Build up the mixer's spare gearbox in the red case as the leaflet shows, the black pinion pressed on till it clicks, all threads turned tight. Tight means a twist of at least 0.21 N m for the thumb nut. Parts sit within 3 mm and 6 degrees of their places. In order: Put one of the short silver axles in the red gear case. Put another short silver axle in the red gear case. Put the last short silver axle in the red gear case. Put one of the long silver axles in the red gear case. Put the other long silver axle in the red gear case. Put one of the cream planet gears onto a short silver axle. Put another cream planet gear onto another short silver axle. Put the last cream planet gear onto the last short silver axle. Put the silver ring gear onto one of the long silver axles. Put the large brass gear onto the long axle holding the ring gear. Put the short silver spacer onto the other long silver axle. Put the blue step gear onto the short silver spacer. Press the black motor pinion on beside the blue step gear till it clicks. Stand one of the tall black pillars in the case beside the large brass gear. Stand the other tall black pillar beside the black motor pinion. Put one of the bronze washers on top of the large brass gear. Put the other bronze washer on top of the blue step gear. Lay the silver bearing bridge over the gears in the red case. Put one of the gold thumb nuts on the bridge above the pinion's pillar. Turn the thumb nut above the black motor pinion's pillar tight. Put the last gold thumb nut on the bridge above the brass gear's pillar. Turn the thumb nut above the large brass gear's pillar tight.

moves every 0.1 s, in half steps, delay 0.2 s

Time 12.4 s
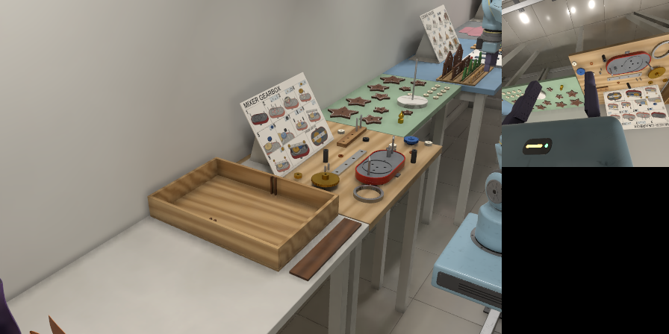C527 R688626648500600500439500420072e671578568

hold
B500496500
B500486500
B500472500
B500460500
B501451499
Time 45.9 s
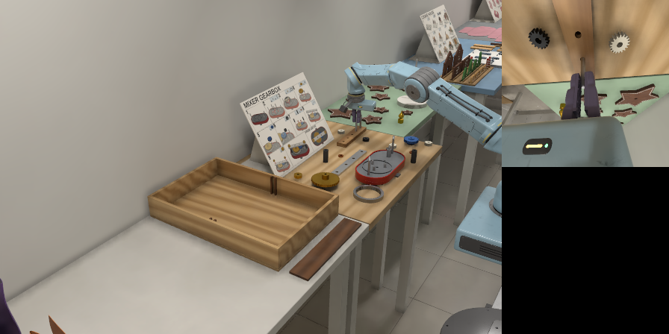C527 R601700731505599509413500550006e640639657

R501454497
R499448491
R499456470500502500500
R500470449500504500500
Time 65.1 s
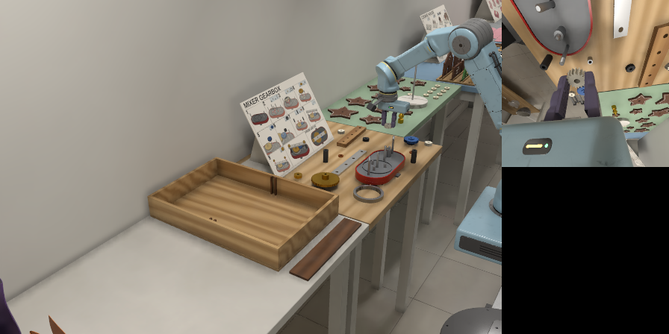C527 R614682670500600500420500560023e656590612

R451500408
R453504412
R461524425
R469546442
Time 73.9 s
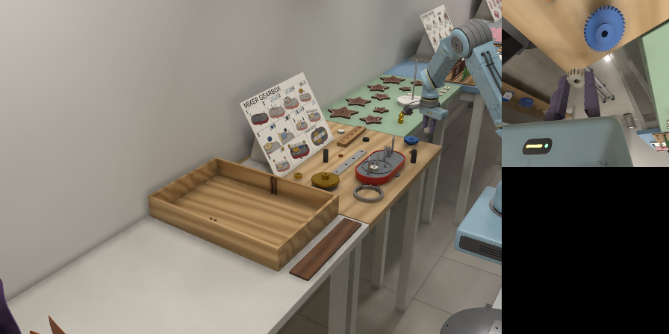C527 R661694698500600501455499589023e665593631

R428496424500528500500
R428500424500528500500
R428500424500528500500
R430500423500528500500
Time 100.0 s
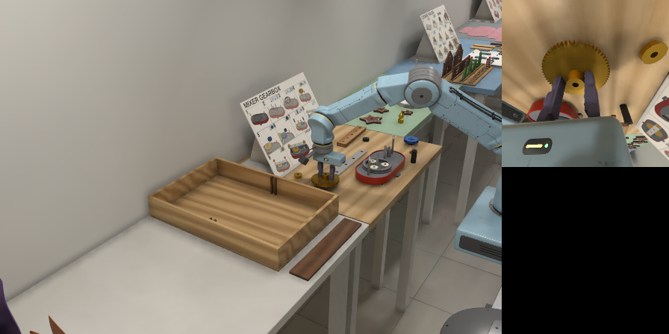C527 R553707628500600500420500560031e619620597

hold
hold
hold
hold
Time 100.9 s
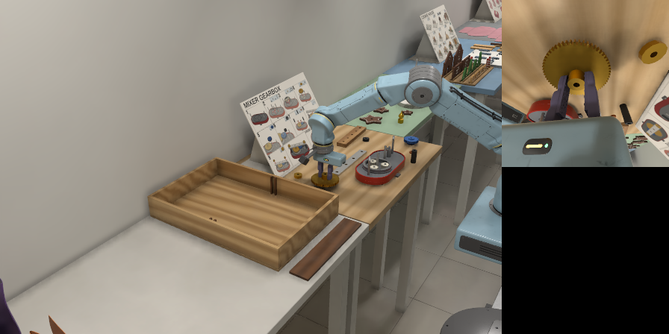C527 R553707627500600500420500560023e620619597

R515420505
R529412511499500498500
R548418516
R569434523
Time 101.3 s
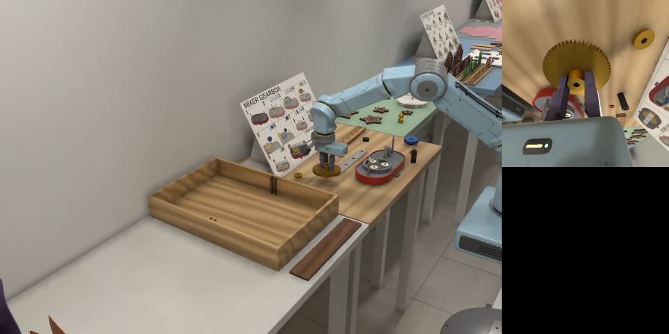C527 R556694628500600500420500560023e626611597

R582450526
R588472528
R592486530
R596494530
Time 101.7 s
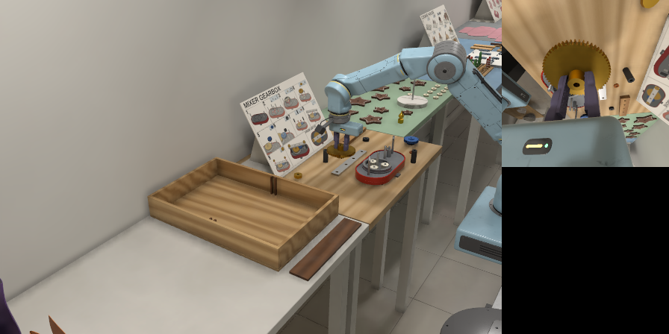C527 R571681633500600500420500560023e639598597

R596496530
R584498525
R573502522
R550508515
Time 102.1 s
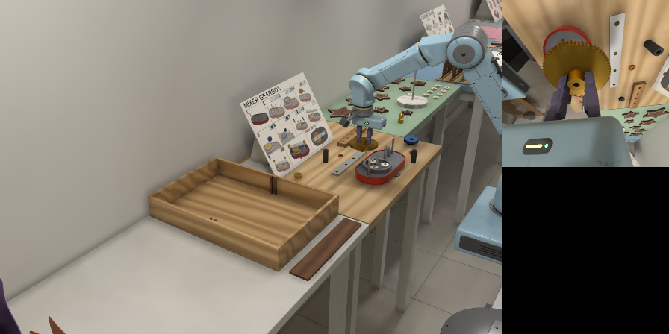C527 R591680640500600500420500560023e652590599

R526510508
R509506504
R503500501
hold
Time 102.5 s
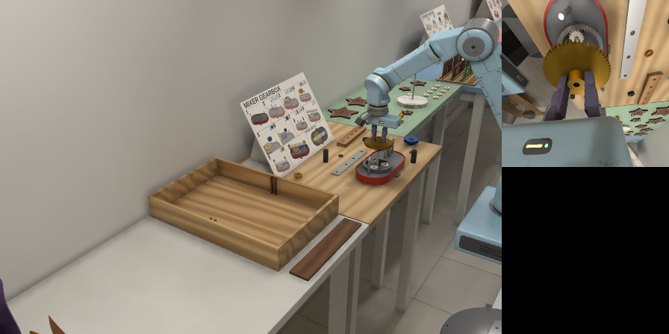C527 R601683643500600500420500560023e655588600

R500498500
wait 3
R500498500
R500502500
R501506502
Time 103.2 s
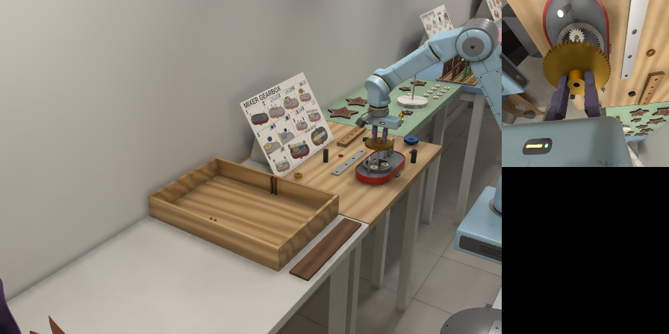C527 R601683643500600500420500560023e655588600

R501508502
R500508500
R499508498
R500504500
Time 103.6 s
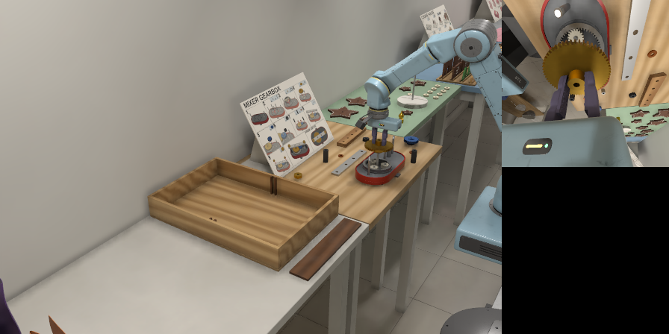C527 R601685643500600500420500560023e653589600

hold
hold
hold
R502506499
R502518499
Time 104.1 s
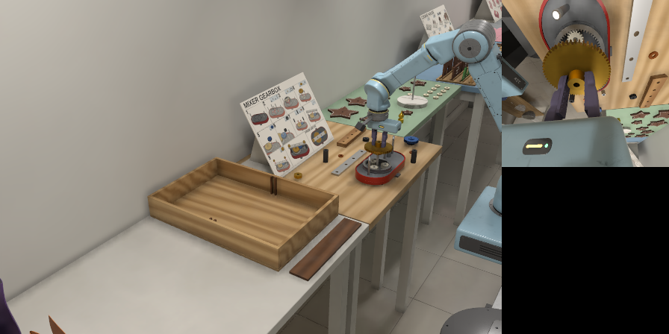C527 R601686643500600500420500560023e653589601

R500528500
R500534500
R500536500
R502534499
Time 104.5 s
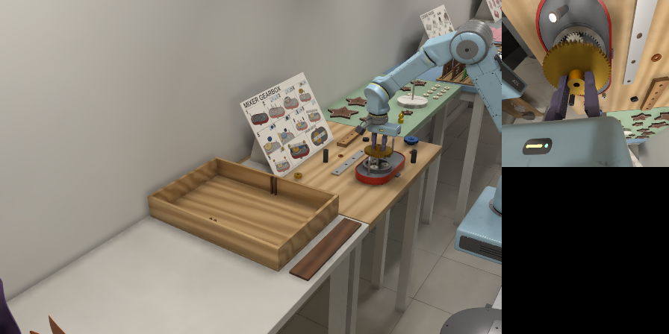C527 R601692643500600500420500560023e650591602

R502526499
R502516499
R500506500
hold
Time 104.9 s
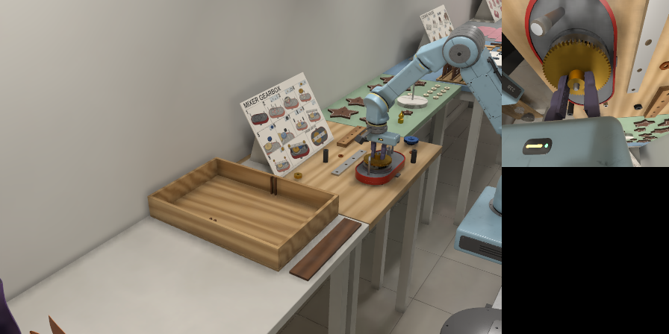C527 R601699643500600500420500560023e646594603

hold
R500500500500500500510
R500500500500500500506
hold
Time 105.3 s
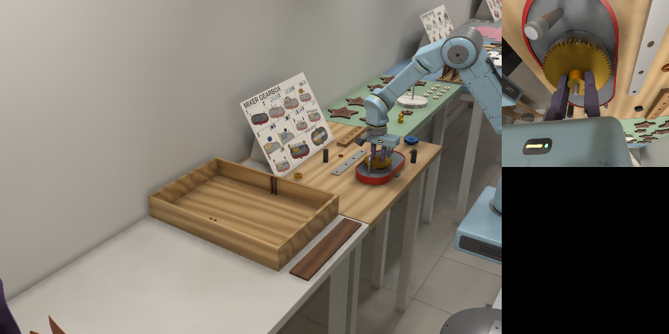C527 R601700643500600500420500560023e646594603

hold
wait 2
R498500501
R497496502
R498484501
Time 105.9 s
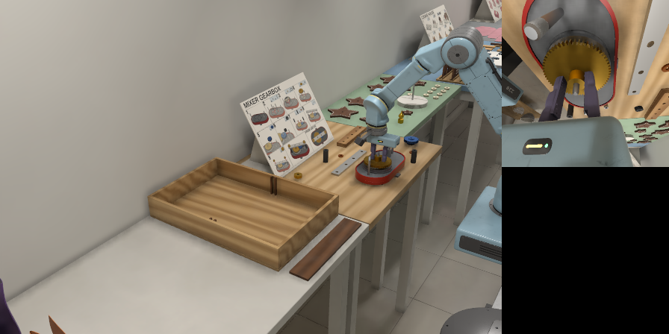C527 R601700643500600500420500560029e646594603

R501468502
R507450512
R513440527500500500493
R527446554
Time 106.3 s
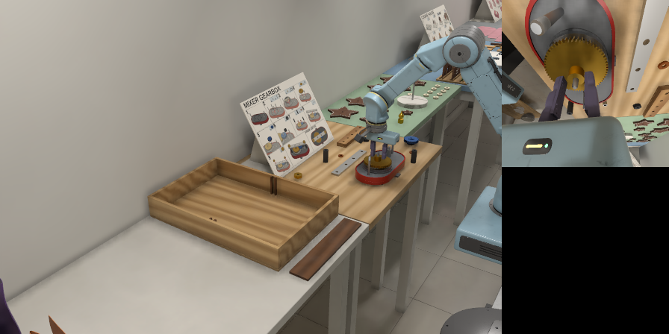C527 R601695644500600500420500560029e650592602

R539464579
R544480592
R548492595
R546508591
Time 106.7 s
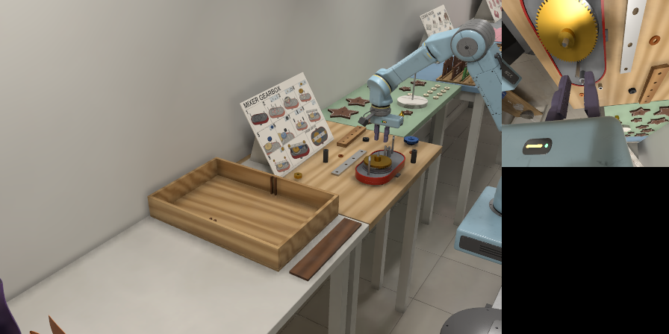C527 R607684658500600500420500560022e655590608

R543522590
R539544579
R533564569
R523578547
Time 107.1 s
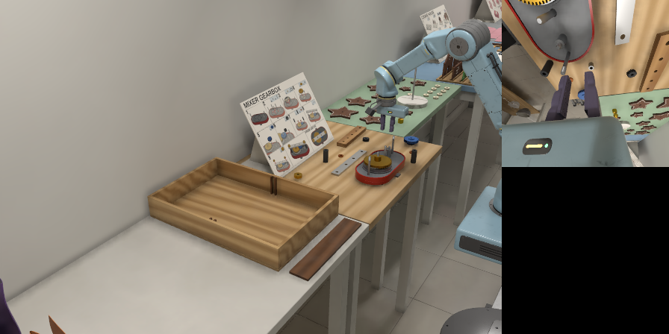C527 R617687678500600500420500560022e654594621

R513578527
R506560510
R504538502
R500516500
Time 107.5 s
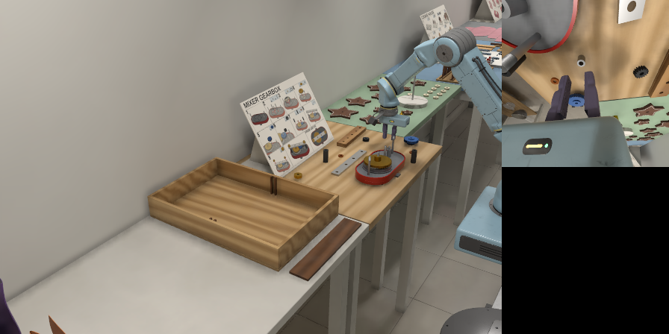C527 R621704687500600500420500560022e649602630

hold
hold
hold
hold
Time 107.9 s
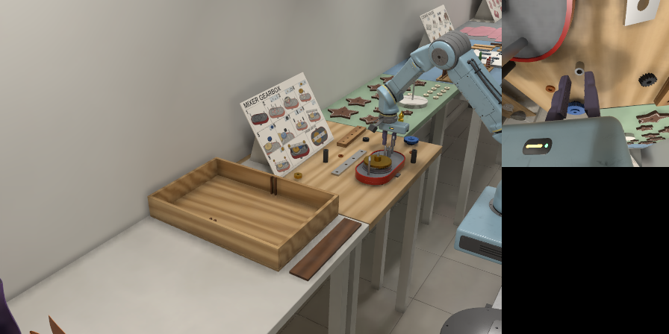C527 R622707687500600500420500560022e649603631

R502514499
R502526499498500501500
R502528499
R502520499
R502510499
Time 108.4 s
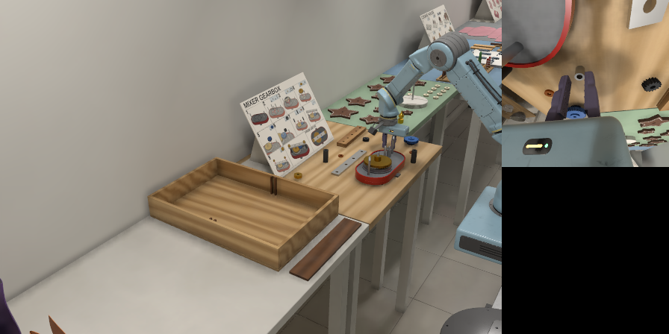C527 R622711687500600499420500560022e648605633

hold
hold
R500500500500500500484
hold
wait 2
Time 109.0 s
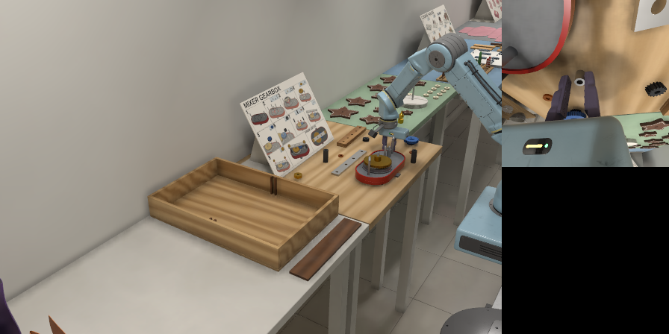C527 R622713687500600499420500560022e647605633

hold
hold
hold
hold
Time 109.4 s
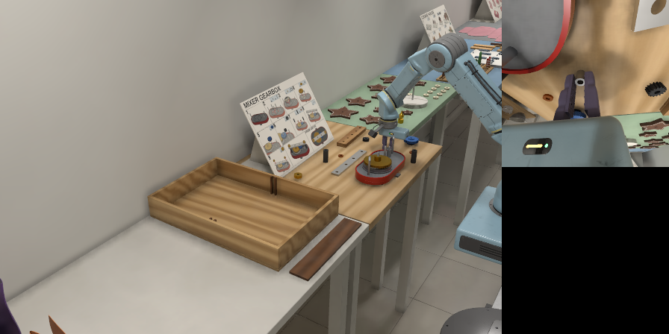C527 R622713687500600499420500560014e647605633

hold
hold
R500486500
R499466498
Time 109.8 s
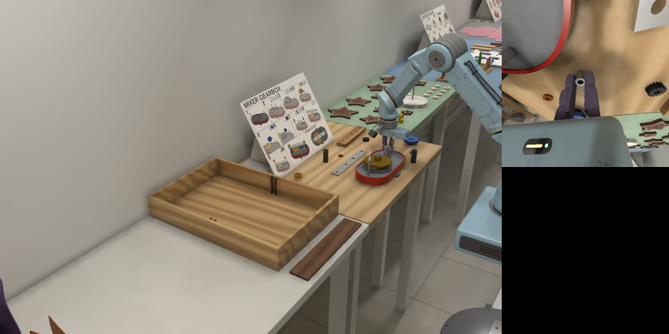C527 R622713687500600499420500560013e647605633

R498442497
R497428490
R492418479
R488416468502500499500
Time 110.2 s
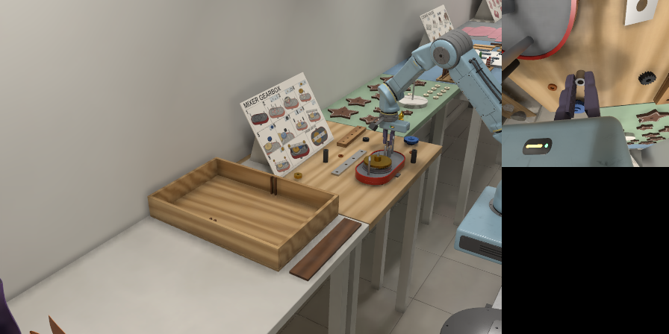C527 R622701686500600499420500560013e651600628

R481434447
R474460427
R470480416
R469494411
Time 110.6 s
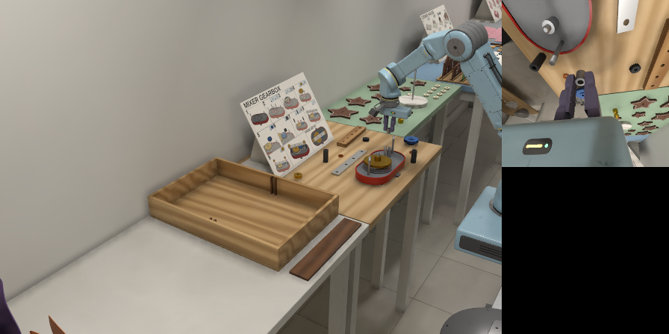C527 R618687674500600500420500560013e655592616

R472500419
R476502435
R485510458
R493516481
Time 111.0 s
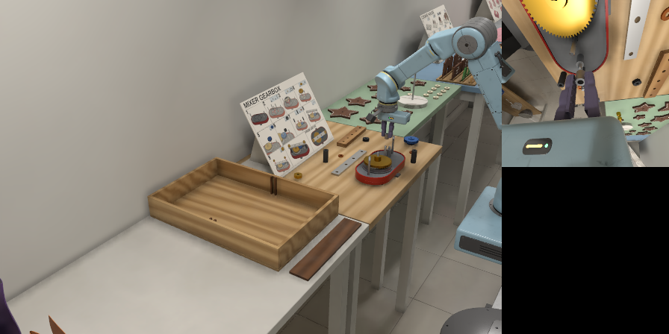C527 R612686657500600500420500560013e656589607

R499514494
hold
hold
hold
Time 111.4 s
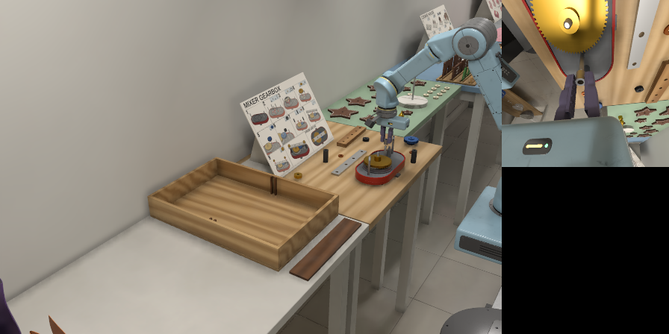C527 R611689654500600500420500560013e655589606

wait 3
R498502501
R499506503
R499510503
R500510500
R499510498
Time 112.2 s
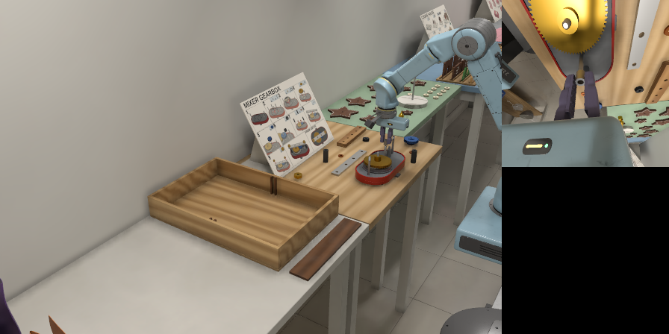C527 R611690655500600500420500560013e655589607

R500510500e502502508
Re502500508
R500502500
hold
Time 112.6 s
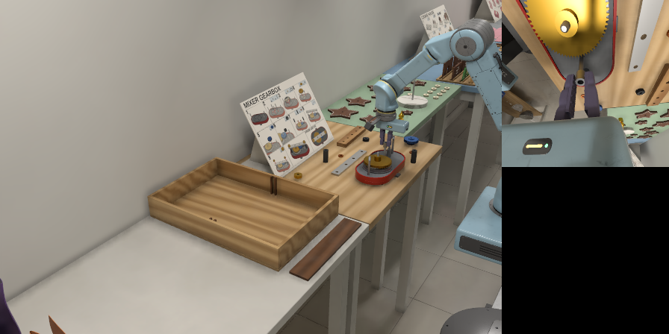C527 R611692655500600500420500560013e655590608

hold
hold
R501510502
R503520501
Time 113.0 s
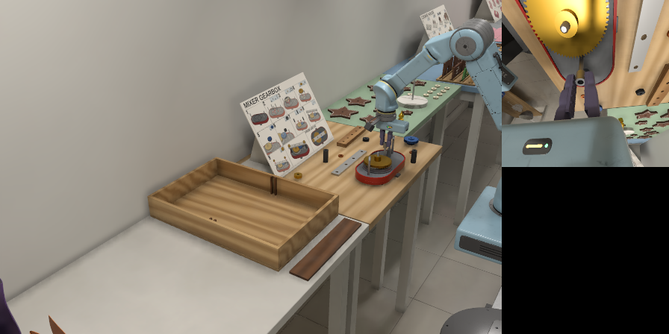C527 R611692655500600500420500560013e654590608

R502530499
R500538500
R500540500
R500538500
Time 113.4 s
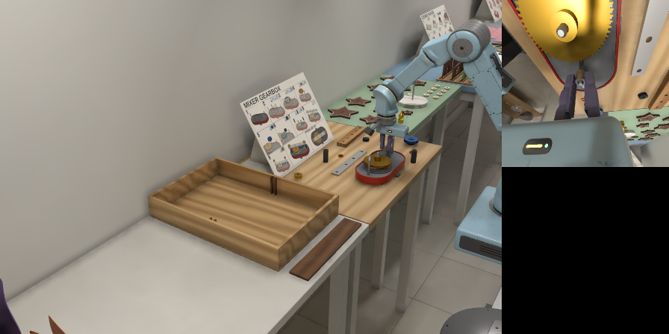C527 R611698655500600500420500560013e651592610

R500528500
R500520500
hold
R500504500
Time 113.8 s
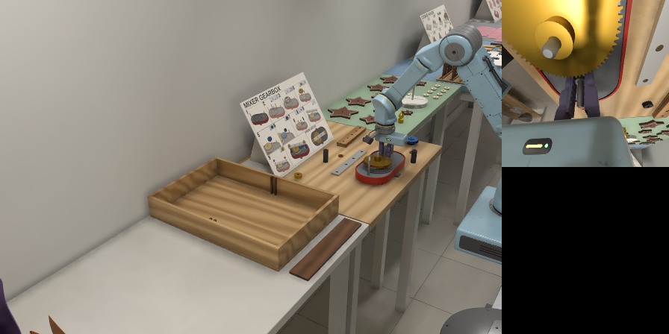C527 R611705655500600500420500560013e648595612

hold
hold
R501500502500500500510
R501500502500500500507
R500500500
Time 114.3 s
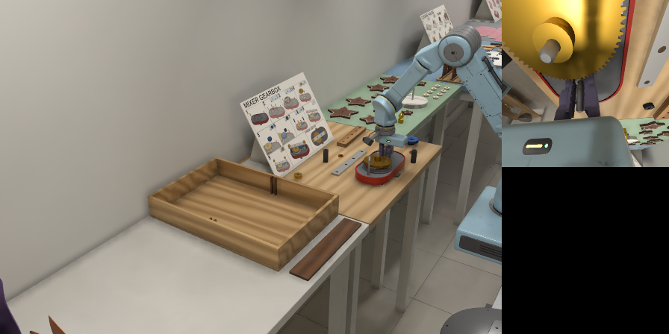C527 R611705655500600500420500560013e648595612

hold
hold
hold
R498500501
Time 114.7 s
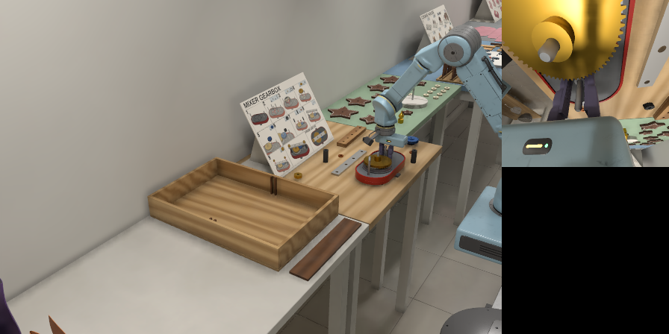C527 R611705655500600500420500560020e648595612

R497496502
R498484501
R500468500
R500448500
R501436502
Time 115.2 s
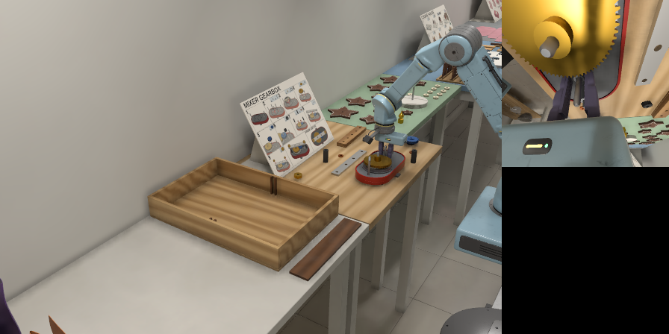C527 R611701655500600500420500560020e649594611

R506440510
R515456521500500500540
R529476546
R545492566
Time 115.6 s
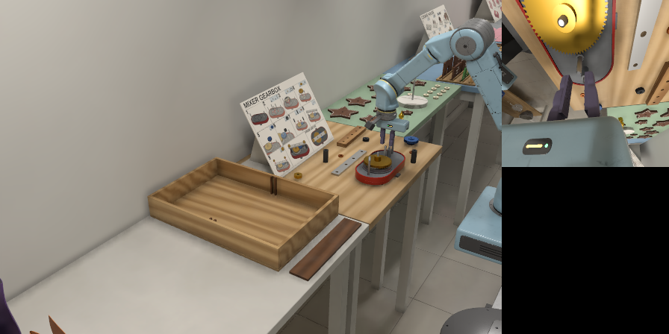C527 R612689657500600500420500560024e656589608

R553500580
R555500583
R557500587
R557502587
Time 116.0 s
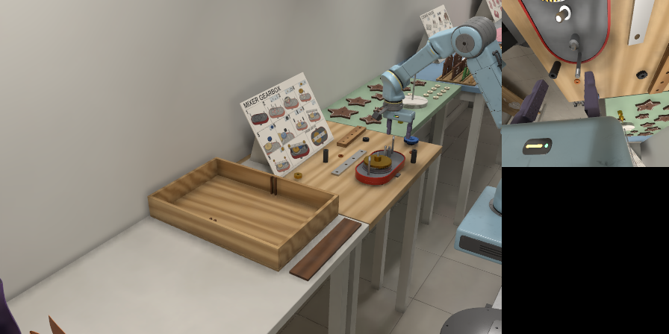C527 R623688674500600500420500560060e659590617

R557506587
R556514585
R553524580
R551538577
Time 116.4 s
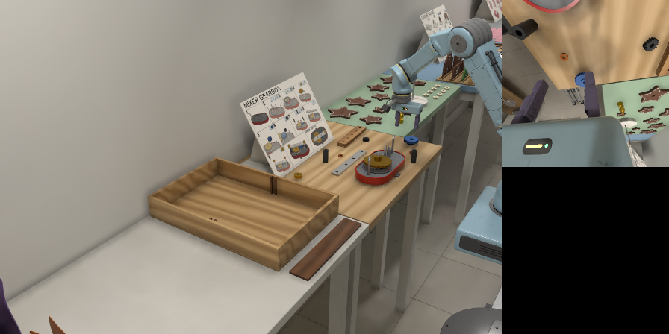C527 R636690693500600500420500560060e661594629

R539552559
R526560540
R515552521
R507534508
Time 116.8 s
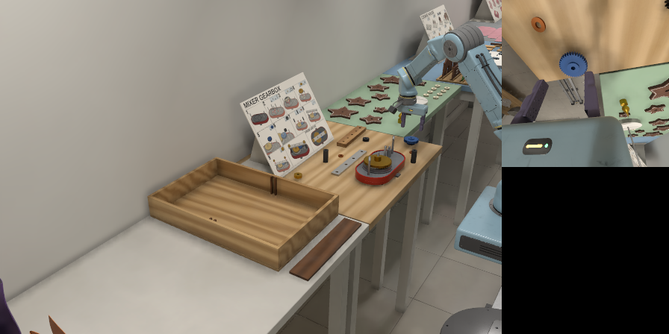C527 R644700706500600500420500560060e661602642

R503516501
hold
R499500498
hold
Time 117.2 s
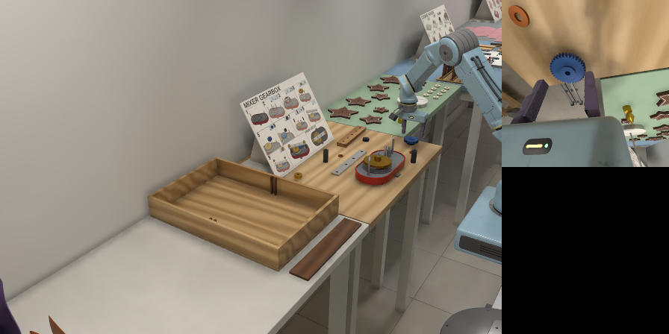C527 R645705707500600500420500560060e660604644

hold
hold
R500514500
R499528498
R499532498
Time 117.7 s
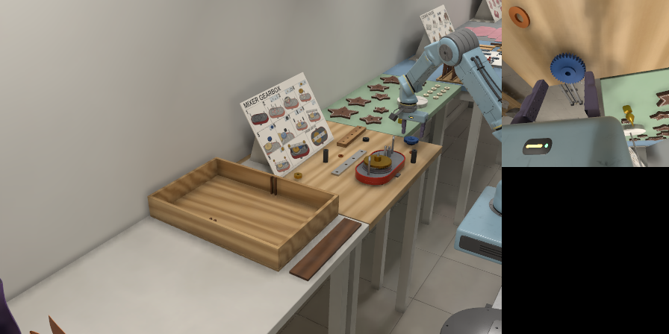C527 R645705707500600500420500560060e660605644

R500526500
hold
R502504499
R502500499
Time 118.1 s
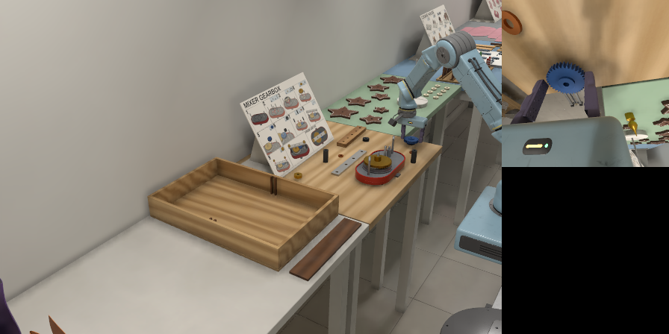C527 R645711707500600500420500560060e659607646

R500500500499502498480
hold
R500500500500500500500
hold
